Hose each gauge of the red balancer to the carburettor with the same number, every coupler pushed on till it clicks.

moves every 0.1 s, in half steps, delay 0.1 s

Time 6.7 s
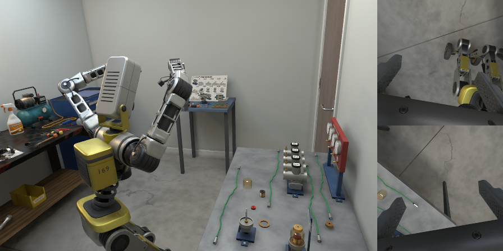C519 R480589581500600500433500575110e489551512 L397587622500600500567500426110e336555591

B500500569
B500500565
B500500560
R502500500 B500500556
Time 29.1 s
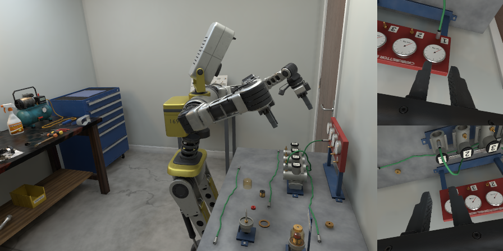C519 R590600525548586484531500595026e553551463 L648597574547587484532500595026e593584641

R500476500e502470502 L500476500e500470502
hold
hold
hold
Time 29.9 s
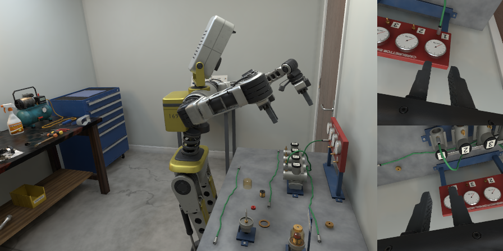C519 R590596525547587484530501595026e553545463 L648593575548586484531500595026e593578641

R490532476490470524500 L482532540500466500500
R488538470486462530500 L478540550500456500500
R488542466484458532500 L476546558500450500500
R486544464484458532500 L474550560502450502500
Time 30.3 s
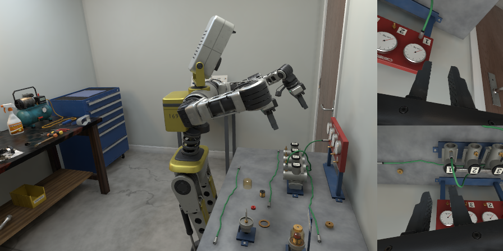C519 R588603520534593486505513599026e552549458 L644601584550586498504501600026e590581646

R486544462484458532500 L474548558502450502500
R486544462486456534500 L474548558500448500500
R486542462486456534500 L472548560500448500500e484510522
R486542462484456532500 L470548560500448500500e484498524
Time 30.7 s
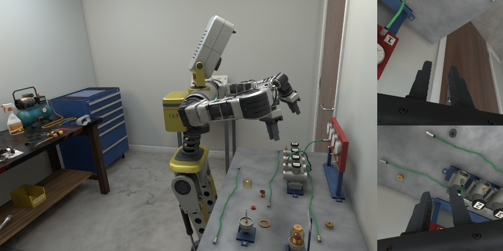C519 R585613511515598484469520593026e551556454 L638612597547586517465500594026e587585651

R488542462484458532500 L470546558500450500500e484488526
R488540462484458534500 L470548558500450502500e484498522
R488540462484456534500 L470550556500448502500e486504518
R488544460484456532500 L472558556500450500500e486504516
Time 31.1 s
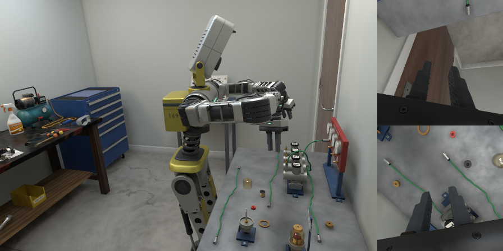C519 R582622503497596474436518575026e551560453 L632623610537587534433500574026e583585656

R486558462484458530500 L476572550500454500500e486512514
R486576464486460530500 L480588542500460500500e488522508
R486596474488468524500 L488600530500470500500
R486608482492478516500e518550516 L494604520500480500500
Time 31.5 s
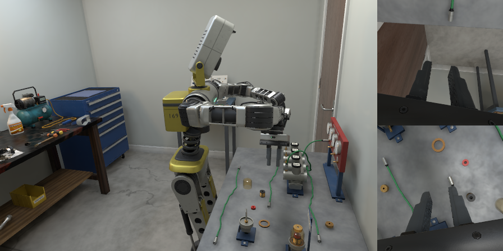C519 R579637495485591460414508550026e554567455 L627640620524587544412500548026e580588660

R486612488494484512500e518552520 L496602514500486500500e498520496
R488606492496486510500 L498596510500488500500e498536488
R490588496498490508500 L500576506500490500500
R494564496498492504500 L498556506500494500500
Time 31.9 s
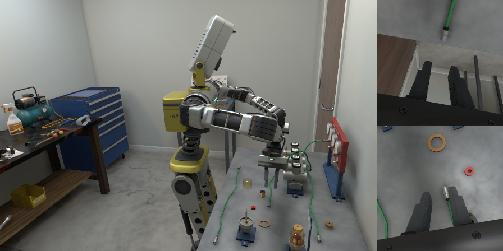C519 R576661492482587455408501539026e558578459 L626662623519586547407499538026e579595658

R496532498 L500526502
L498508500
R500500500
hold
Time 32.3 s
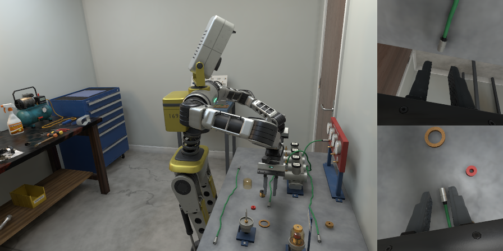C519 R575667492482587453407500536026e559584461 L626667624518586547407500536026e579599656

R500502500 L500502500
R500514500 L502514500
R500528500 L502528500
R500538500 L502538500
R500542502 L500544498
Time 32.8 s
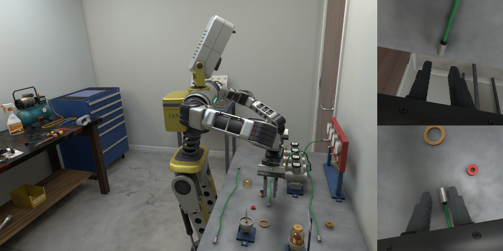C519 R575670492482587453407501536026e559586461 L626670624518586547407500536026e579600656

R500540502 L500542500
R500534500 L500534500
R500520500 L500520500
hold
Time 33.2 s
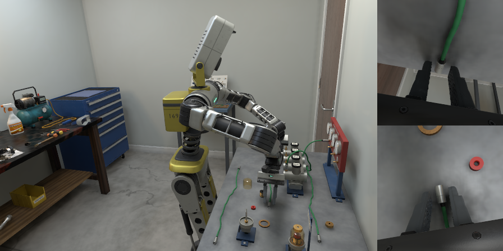C519 R575679492482587453407500536026e559591464 L626679624518586547407500536026e579604653

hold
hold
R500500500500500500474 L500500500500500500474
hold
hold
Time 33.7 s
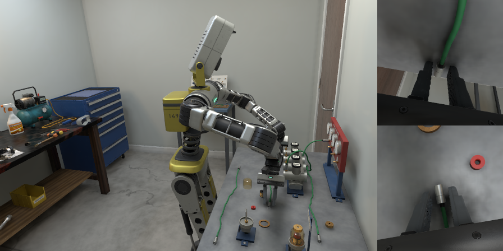C519 R575680492482587453407501536020e559591464 L626680624518586547407500536012e579604653

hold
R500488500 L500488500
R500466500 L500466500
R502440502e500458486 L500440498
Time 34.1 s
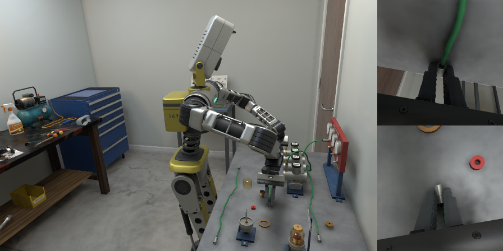C519 R575679492482587453407500536011e559591464 L626679624518586547407500536011e579604653

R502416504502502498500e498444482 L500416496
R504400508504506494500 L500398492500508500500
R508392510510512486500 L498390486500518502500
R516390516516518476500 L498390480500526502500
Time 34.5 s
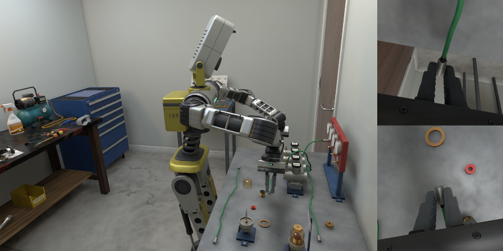C519 R576662493484588455408502538013e558580459 L626661622520587546408500539013e579597657

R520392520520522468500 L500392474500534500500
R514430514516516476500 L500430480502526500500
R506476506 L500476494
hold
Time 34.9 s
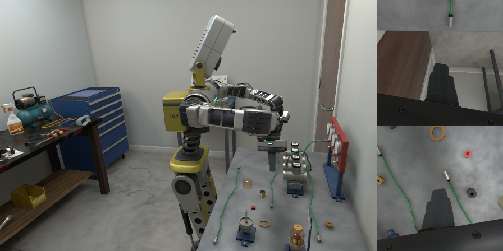C519 R579640497497595468415514551000e551570451 L626640618529586541418500557000e579589660

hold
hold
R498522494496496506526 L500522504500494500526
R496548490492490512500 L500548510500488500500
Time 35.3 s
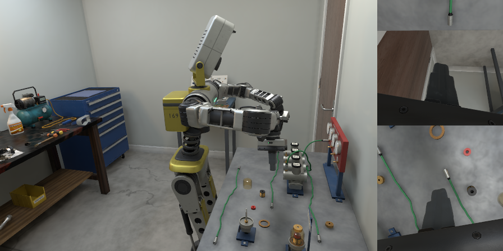C519 R579640497497595469415514551000e551570451 L626640618529586541418499557000e579589660

R496574484488486518500 L500576516500480500500
R494590480486484520500 L498592520500476500500
R494598480486482520500 L498600518498476500500
R494596484488484518500e524550538 L500598516498478498500
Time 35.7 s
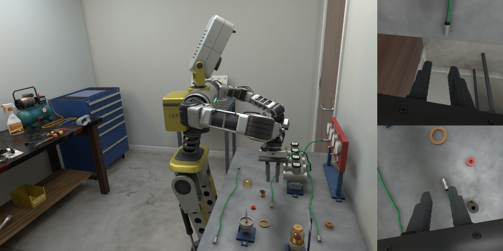C519 R578655494488591460409507542026e555578456 L626655621522586545411499546026e579595658

R496584490492490512500 L500584510500486498500
R498568494496496506500 L500566504500494500500
R500554498 L500552500
R500542500 L498542500
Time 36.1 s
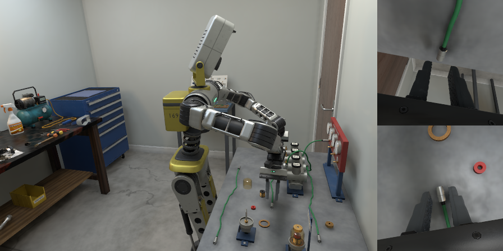C519 R578674491483587453406500534026e559588462 L626674623518587547406500535026e578602655

R500524500 L500524500
R500508500 L500508500
hold
hold
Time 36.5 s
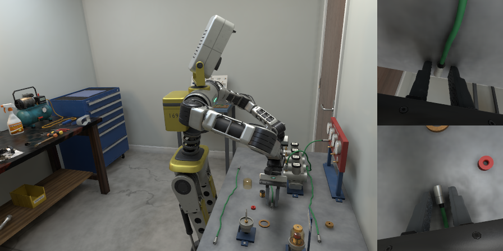C519 R578680491483587453406500534026e559592464 L626680624518587547406500535026e578605653

R500500500500500500474 L500500500500500500474
hold
hold
hold
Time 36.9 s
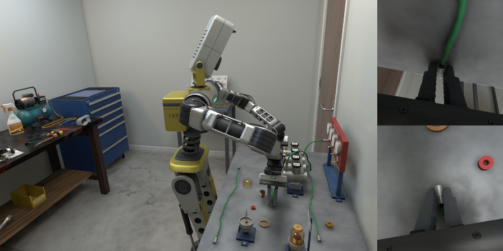C519 R578680491483587453406500534011e559592464 L626680624518587547406500535012e578605653

R500496500 L500496500
R500478502 L500478500
R500454502 L500454498
R502426502500500498500 L500426496
R504406504502502496500e496438478 L498406494500504500500
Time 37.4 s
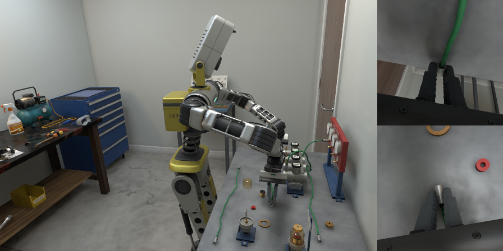C519 R578675491483587453406500534011e559589462 L626675623518587547406500535011e578603654

R506394510508508490500 L500392490500514500500e504454520
R510390516514514482500 L500388484500522500500e504452518
R516390520520522472500 L500388476500532500500e504452514
R520392522524526464500 L498392470502540500500e502460512
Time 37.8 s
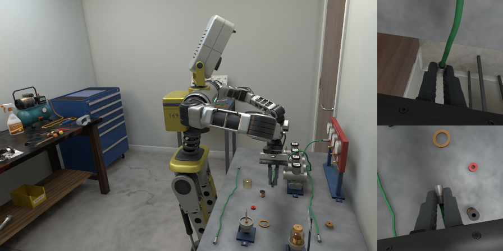C519 R579652493488591459408506539011e556575456 L626652621523587544410501544011e579594659

R522400528526528462500 L500400462502544500500e504468506
R526412534526528462500 L502412456500544502500e510470496
R528432544526528460500 L506430446500542502500
R532448552528528460500 L508446434500542500500
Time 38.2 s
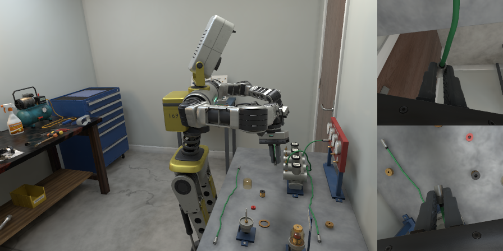C519 R584630499509597478422521560011e547565448 L626630613535587536429500570011e580586660

R534464558528528460500 L510464424500542500500
R534476562528528460500 L510474418500542500500
R534482566526528460500 L512480416498542500500
R534482566526528460500 L512482416498544500500
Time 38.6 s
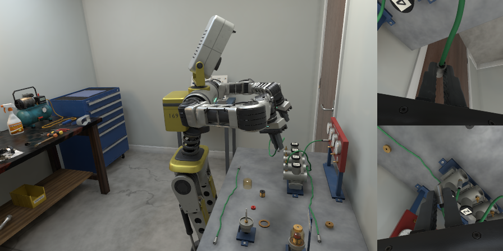C519 R591621512535593493445527579011e547564448 L627621597544587523455499589011e586583653

R534480566528526460500 L510480416500544500500
R532480564528528460500 L510480414500542500500
R532480562528528460500 L510480414498542500500
R534484562528528460500 L514486414498542500500
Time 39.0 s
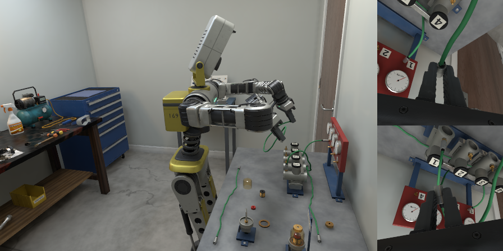C519 R598617526561580500471522593011e554568455 L630616578549587508486499599011e591582644

R534512556526526464500e544540556 L528512416500540500500
R532544548522524468500 L544540422500536500500
R524570534516516474500 L558566438498528500500
R518584522512510482500e510568534 L564580454498520498500
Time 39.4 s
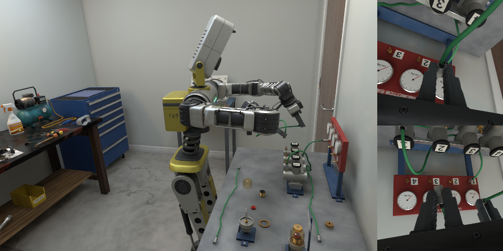C519 R605620539580560500494508600011e563577467 L636619560549587493516499599011e595583634

R514586512508508488500e504558526 L560582466500516498500
R512580508506506492500e500552524 L554576472500512498500
R510564508504504494500 L544560480498508500500
R506544506504502496500 L530542488498504500500
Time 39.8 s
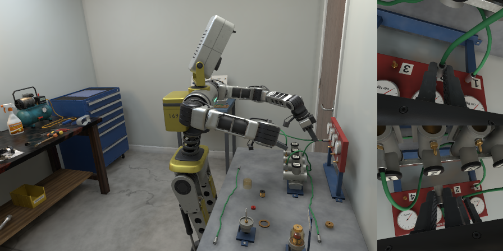C519 R609638542586552498502501600011e565590474 L649635551548587486529500596011e596590626

R502522502 L514524496500502500500
R500508500 L504508500
hold
hold
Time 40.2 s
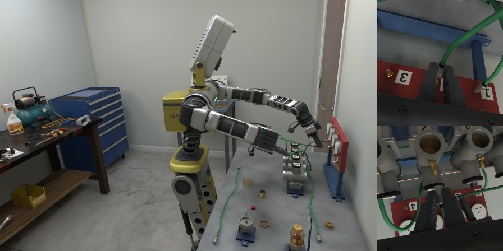C519 R610644543587550498503500600011e564595475 L653641549547587484532500595011e596592623

hold
hold
hold
hold
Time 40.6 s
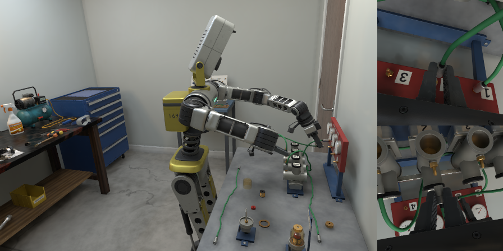C519 R610644543586550498503500600011e564595475 L653641549547587484532500595011e596592623

hold
hold
hold
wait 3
R500506500 L508502496
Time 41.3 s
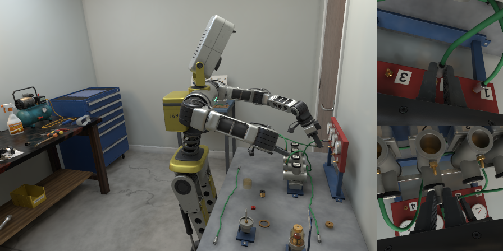C519 R610644543586550498503500600011e564595475 L653641549547587484532500595011e596592623

R500514500 L514502492
R502516500 L516500492
R502514500 L516500494500500498500
R500516500 L516500494
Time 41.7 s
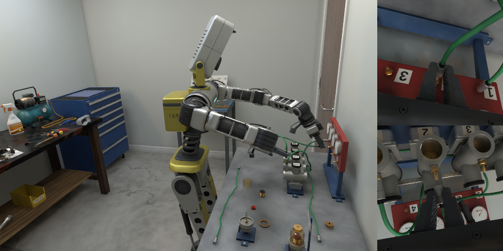C519 R610646543586550498503500600011e564596475 L656641548547587484532500595011e596592621

R498516500 L516500494
R500516500 L516498494498502498500
R498516500500500502500 L514500496
L514500496
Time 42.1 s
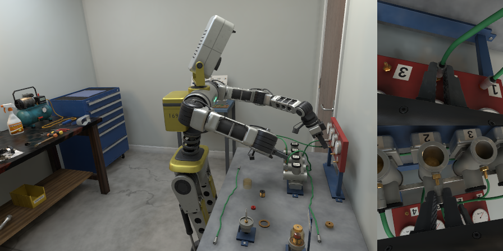C519 R610649543587549498503500600011e563598476 L658641547548587484532500595011e597592619

hold
hold
hold
R498518500500500506500e502498504 L518500494498500496500
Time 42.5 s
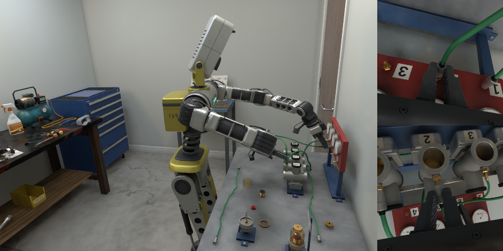C519 R610650543587549498503500600011e563599476 L659641547547586484532500595011e597592618

R498526500500500508500 L524500492498500494500
R498532500 L532500490
R498540500500498510500 L538500488498500492500
R498544500 L540500486496500490500
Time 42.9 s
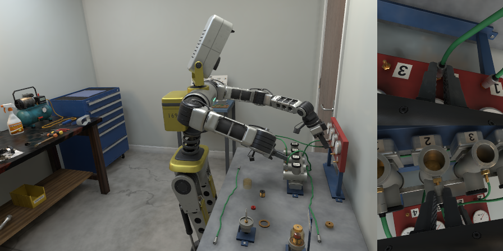C519 R610651543587549497503500600011e563599477 L660641547547587484532500595011e597592617

R498544500500498514500 L542500486
R498540500 L536500488
R498538500 L534500490
R498526500502498510500 L522500492496500494500
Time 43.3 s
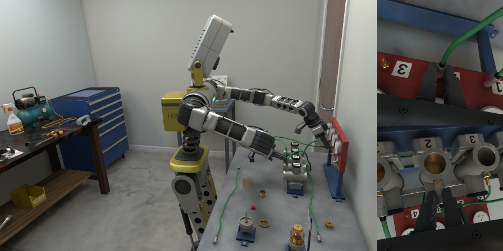C519 R610652543587549497503500600011e563600477 L661641547548586485532499595011e597592615

R498512500500498506500 L510500496498500496500
R498500500e504492500 L500500500498500498500
R500492500500500504500e504490500 L492500502498500500500
R500488500500500500500e502492500 L490500504
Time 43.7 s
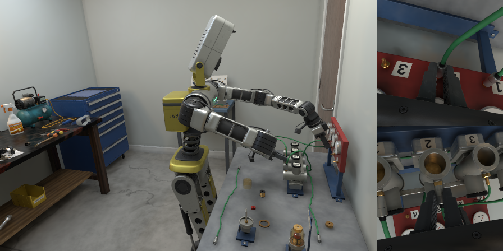C519 R610652543587550498503500600011e563599476 L661641547548586484532500595011e597592617

Re502492500
hold
hold
R498498500500500500500 L498496500500500500500
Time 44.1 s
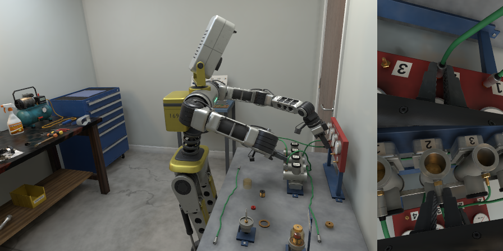C519 R610652543586551498502500600011e564598476 L661641547548586483532500595011e597592618

hold
hold
L496498502
hold
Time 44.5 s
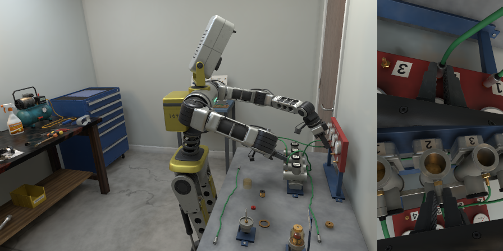C519 R610652543586551498502500600011e563598476 L661641547548586483532500595011e597592617

R498498500 L498498500
hold
hold
hold
R498498500500500500515 L498498500500500500515
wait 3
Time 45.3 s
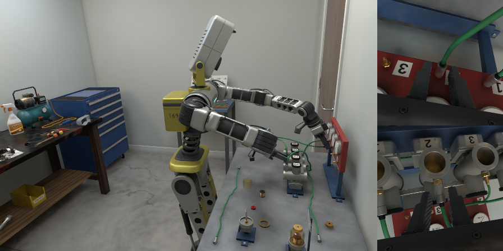C519 R610651543586551498502500600026e564598476 L660641546548586483532500595026e597592617

R498498500 L498500502
R488476500500500496500 L490490506
R478452500 L482480508500498502500
R472432502e508468496 L478472508498496502500
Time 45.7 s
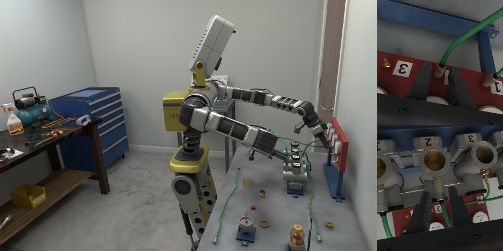C519 R609649543586550498502500600026e564598476 L660640547548586483532500595026e597592619

R472418502500500502500 L478466508496494502500
R474404502498500506500 L476456510494492504500
R478404500496498514500e508444490 L472448514490488504500
R482426500492494532500 L468442516486482506500
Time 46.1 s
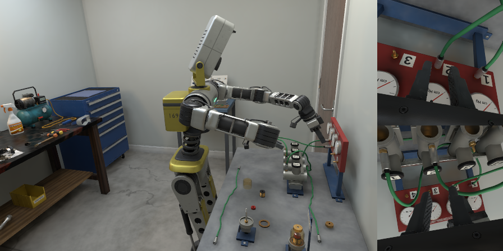C519 R603631543586552498502501600026e565590474 L655633549547586483528504596026e597589623

R484454502490490546500 L466440518484478508500
R486472502490488552500 L462442518482478510500
R486480500490488552500 L456446518480476514500
R484482500490488552500 L450454520476472516500
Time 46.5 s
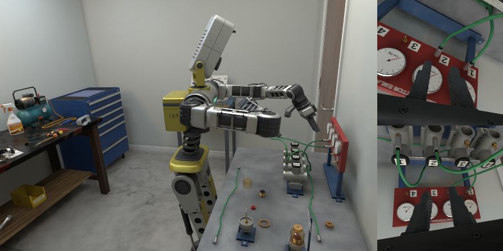C519 R599619543567575499494507600026e566579472 L647620553546587480512517598026e596586630

R484482500490488552500 L442466520476470518500
R484480500490488552500 L434482520484468518500
R476482492488486552500e508470518 L430494518492468516500e496502508
R464486470488482548500e498458498 L430504516496470514500e496500512
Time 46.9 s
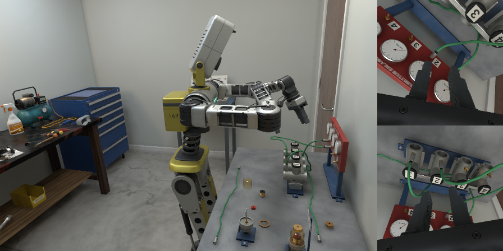C519 R596615543533594497481510598026e567574474 L634612557540588475488532594026e594585637

R452494446488478542500e484456472 L428508516500470514500
R440506422488478530500e470470446 L426510514504470512500
R436514410488478520500e458482428 L428512512508470510500
R436518404490478514500e446482420 L428512514512470510500e510480482
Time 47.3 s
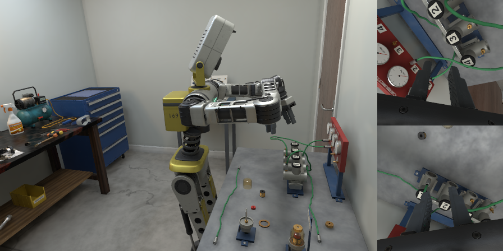C519 R586613532505599490464511592026e564566468 L618613561536592483463531588026e593586638

R436518404492478510500e438490420 L428510516514470510500e512458478
R436520406492478508500 L426510514516470506500e514454468
R438520404492478508500 L426510514518470506500e514452460
R442520402492478510500 L426510514520468504500
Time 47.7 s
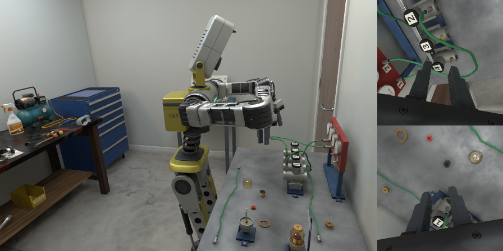C519 R572617511499599484447513584026e551564451 L602615564533594500443520580026e596579633

R448520402490478510500 L426510514522468502500e512444444
R456520400490478510500 L426512514522468500500e508430440
R464518394492478510500 L428514516520468500500e502442438
R478520388492476510500 L430522514516468500500e498456438
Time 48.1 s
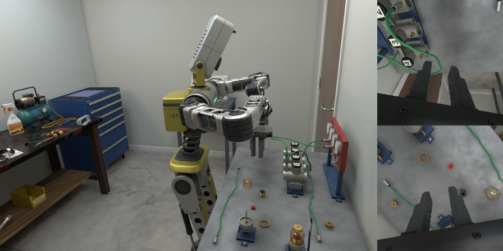C519 R561622490495597478433514573026e532568437 L586618567529593523425507566026e598567621

R486520386492476508500 L436532516514470500500e494462440
R484518386490478508500 L444544516512476498500e492470440
R476516390490480508500 L452552514510480498500e494484446
R468516394492480508500 L462560512508484500500e500512458
